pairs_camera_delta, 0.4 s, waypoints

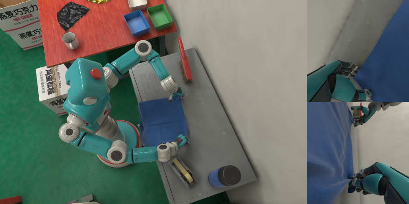R 160 195 1088, 61 30 74, 44 -90 0, 0, tips 11 28 83, 15 34 83, 3 32 84, -8 29 81, -18 30 72. L 124 -23 1187, -19 41 89, -98 1 -21, 36, tips 10 -8 83, 14 -55 83, 2 -53 83, -9 -54 80, -19 -54 73. Camera 1908, -5 -39 -92

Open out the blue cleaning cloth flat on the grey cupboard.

R: position x=+0 y=-1 z=+0 thumb thumb_x=+2 thumb_y=+26 thumb_z=-12 index index_x=-4 index_y=-16 index_z=-8 middle middle_x=+0 middle_y=-8 middle_z=-5 little little_x=-1 little_y=+1 little_z=+0 | L: position x=+0 y=-2 z=-5 rotation rx=+0.4 ry=+6.9 rz=-0.3 grip=+4 thumb thumb_x=+0 thumb_y=+2 thumb_z=-1 index index_x=+0 index_y=-2 index_z=+0 middle middle_x=+1 middle_y=-3 middle_z=-1 ring ring_x=+0 ring_y=-1 ring_z=+0 little little_x=+1 little_y=-4 little_z=-1
